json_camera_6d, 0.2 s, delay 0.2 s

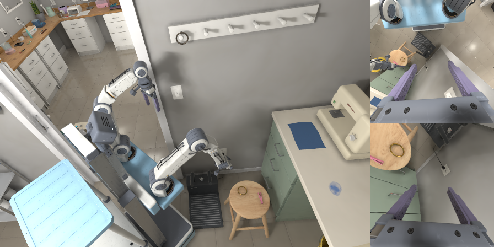R 283 266 1438, 29 18 94, -70 -63 34, 80. L -182 -97 1196, 13 67 73, -72 -44 54, 80. Camera 2035, -13 -67 -73
{"right": {"position": [0.283, 0.266, 1.438], "rotation": [-0.651, 0.757, 0.055, -0.701, -0.628, 0.338], "gripper": 0.080}, "left": {"position": [-0.182, -0.097, 1.196], "rotation": [-0.679, 0.597, -0.427, -0.721, -0.437, 0.538], "gripper": 0.080}}

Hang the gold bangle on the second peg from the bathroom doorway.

{"right": {"position": [0.332, 0.383, 1.502], "rotation": [-0.603, 0.793, -0.081, -0.756, -0.536, 0.377], "gripper": 0.080}, "left": {"position": [-0.182, -0.097, 1.196], "rotation": [-0.680, 0.597, -0.427, -0.721, -0.437, 0.537], "gripper": 0.080}}
